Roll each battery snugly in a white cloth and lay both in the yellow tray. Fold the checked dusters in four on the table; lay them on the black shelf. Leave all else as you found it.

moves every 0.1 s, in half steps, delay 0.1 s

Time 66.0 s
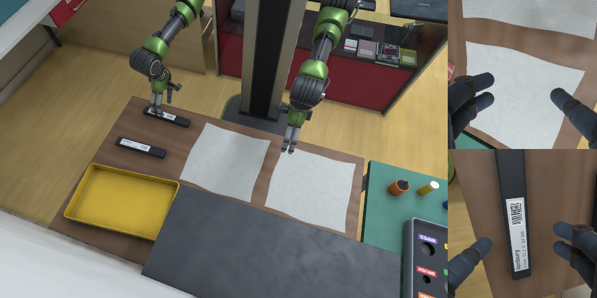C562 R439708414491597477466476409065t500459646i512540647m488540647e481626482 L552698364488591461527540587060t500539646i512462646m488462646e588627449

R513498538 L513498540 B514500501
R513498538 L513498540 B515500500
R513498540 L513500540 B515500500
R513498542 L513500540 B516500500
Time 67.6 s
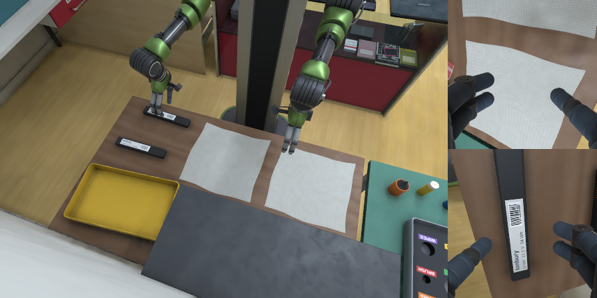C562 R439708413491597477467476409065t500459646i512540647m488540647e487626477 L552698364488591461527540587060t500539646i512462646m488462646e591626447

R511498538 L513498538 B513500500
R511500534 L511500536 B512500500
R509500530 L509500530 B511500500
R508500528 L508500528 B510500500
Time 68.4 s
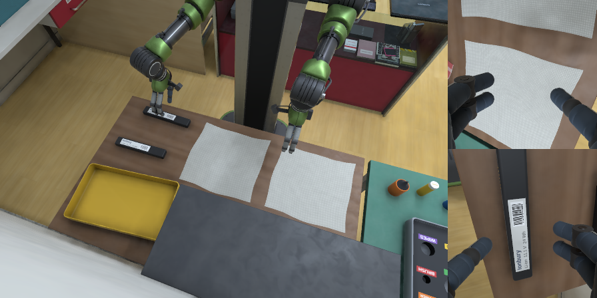C562 R439708414491597477467476409065t500459646i512540647m488540647e491624474 L552698365488591461527540587060t500539646i512462646m488462646e593623447

R504500514 L504500512 B504500500
R502500510 L504500510 B503500500
R502500506
hold
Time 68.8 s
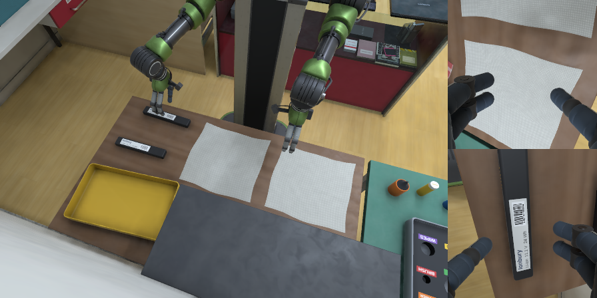C562 R439708415491597477467476409065t500459646i512540647m488540647e492623474 L552698365488591461527540587060t500539646i512462646m488462646e594623446

hold
L500498502
hold
hold
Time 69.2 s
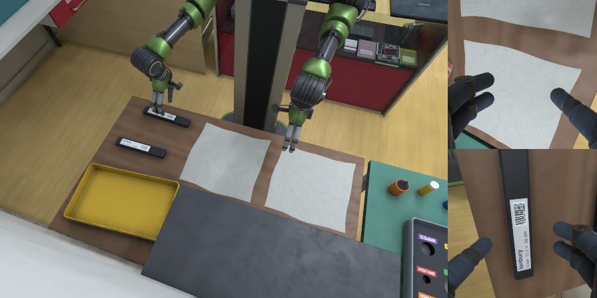C562 R439708415491597477467476409065t500459646i512540647m488540647e492623474 L553698366488591461527541587060t500539646i512462646m488462646e594622447

hold
R500502498502500500500
R498504498506502498500t500501500i500499500m500499500
R498510494510502496500t500504500i500497500m500497500
R498514492514502494500t500503500
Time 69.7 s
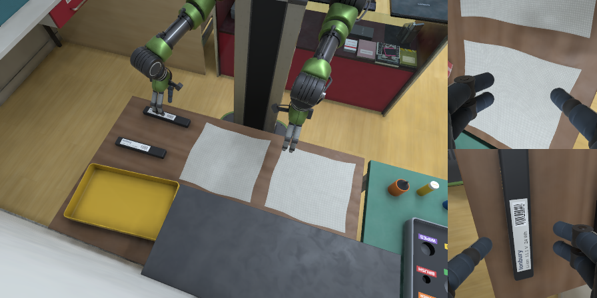C562 R439708415491597478466477409065t500459646i512540647m488540647e491624473 L552698366488591461527540587060t500539646i512462646m488462646e594622447

R496520490516502494500t500505500i500496500m500496500
R496524490518502492500t500502500
R496528492518502494500t500504500i500497500m500497500
R498530494516502494500t500501500
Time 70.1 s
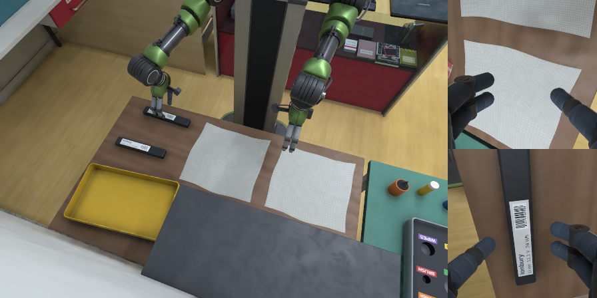C562 R439712413495599487464486408057t500463646i512537647m488537647e486625468 L552698366488591461527540587060t500539646i512462646m488462646e594622447

R498532496514502494500t500504500i500497500m500497500
R500532496512502494500t500501500i500499500m500499500
R500532498510500496500t500504499i500497499m500497499
R500530500510500496500t500501500i500499500m500499500
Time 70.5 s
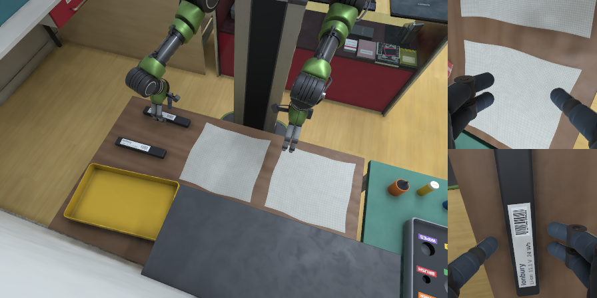C562 R438717412498600495463495407052t500466646i512534647m488534647e481627462 L552698366488591461527540587060t500539646i512462646m488462646e594622447

R500524500t500499500i500499500m500499500
R500518500
R500512500502500500500t500499500
hold
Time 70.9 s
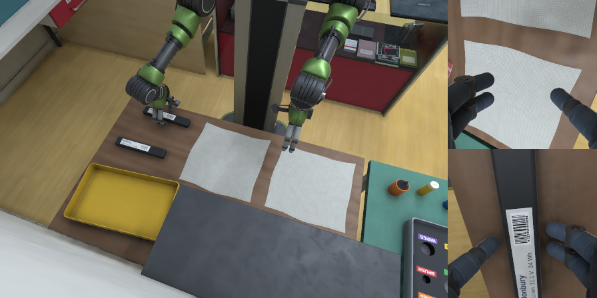C562 R439721412500600499463500407050t500466646i512533646m488533646e478627458 L552698366488591461527540587060t500539646i512462646m488462646e594622447

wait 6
R500500500
hold
hold
hold
Rt500508500i500492500m500492500
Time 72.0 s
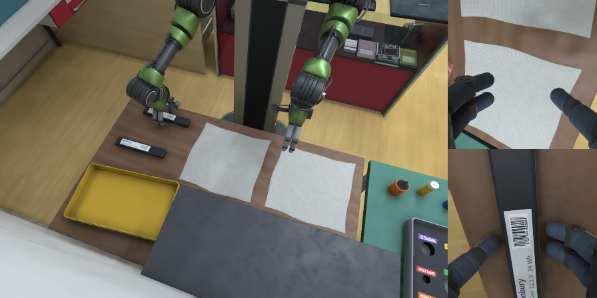C562 R438722412500600500463500407050t500466646i512533646m488533646e478627457 L552698366488591461527540587060t500539646i512462646m488462646e594622447

Rt500512500i500488500m500488500
Rt500512500i500488500m500488500
Rt500502500i500499500m500499500
Rt500505498i500497499m500497499
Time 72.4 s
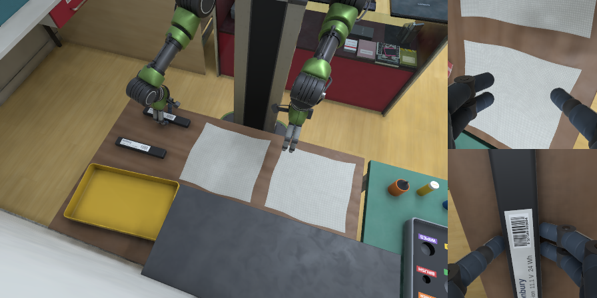C562 R438722412500600500463500407034t500474646i512525647m488525647e478627457 L552698366488591461527540587060t500539646i512462646m488462646e594622447

Rt500511495i500493497m500493497
Rt500515494i500489496m500489496
hold
Rt500515496i500487497m500487497
Rt500514496
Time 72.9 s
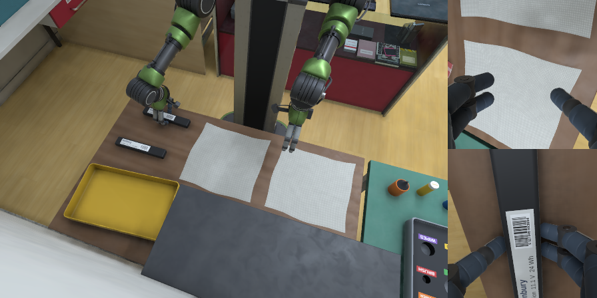C562 R438722412500600500463500407032t500476644i512525646m488525646e477627457 L552698366488591461527540587060t500539646i512462646m488462646e594622447

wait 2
R504488500
R508476498
R514464496
R524460494
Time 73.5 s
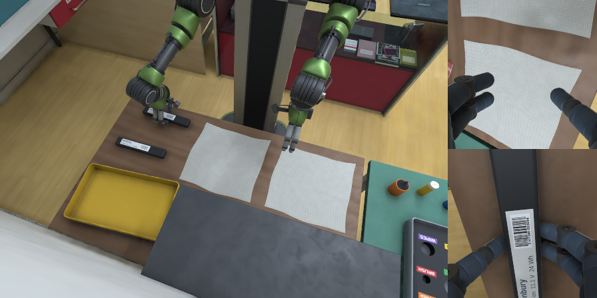C562 R439721412500600500463500407032t500476645i512525647m488525647e478627458 L552698366488591461527540587060t500539646i512462646m488462646e594622447

R536464487
R548472481
R560480475
R569484471500498500500
